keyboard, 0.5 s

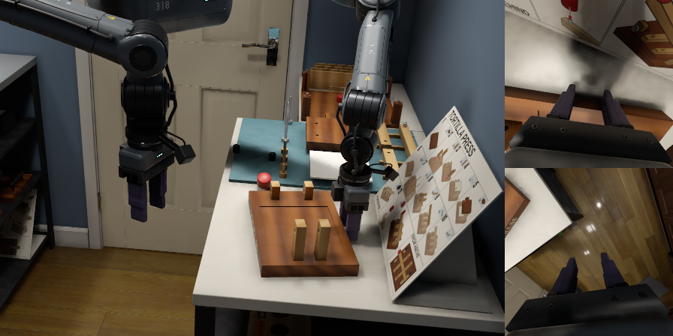R -153 561 949, 0 100 0, -45 0 -89, 44. L 258 741 1202, 1 100 0, 9 0 -100, 50. Base. Camera 759, 2 45 89, 100 -5 0

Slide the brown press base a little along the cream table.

L> r3
